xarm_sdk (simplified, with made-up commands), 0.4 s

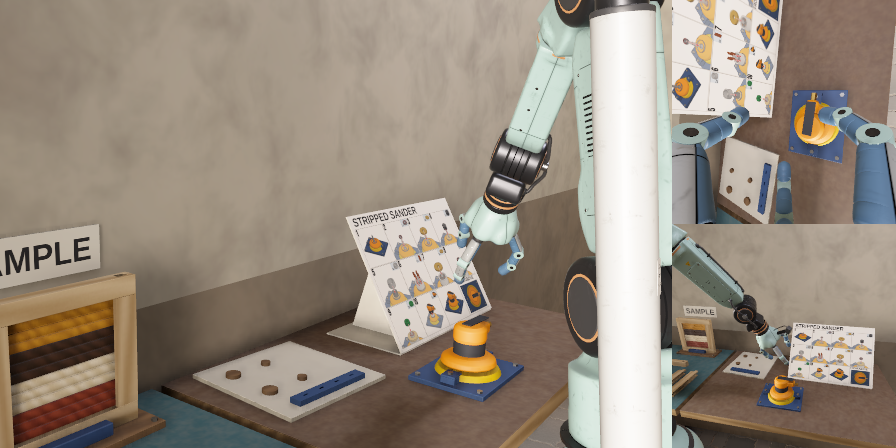R 320 -319 1071, 41 -39 -82, -73 39 -55, 88, tips 0 -52 147, 45 26 147, -45 26 147. Base. Camera -204 850 1365, 57 -80 -18, -81 -59 3
arm.set_servo_cartesian([320.1, -319.4, 1070.8, -146.1, -7.0, -122.8])
arm.set_gripper_position(526)
arm.move_thumb(0.0, -52.1, 146.6)
arm.move_index(44.7, 26.1, 146.8)
arm.move_middle(-45.1, 26.1, 146.9)
base.move(0.0, 0.0, 0.0)

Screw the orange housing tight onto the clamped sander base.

finish()
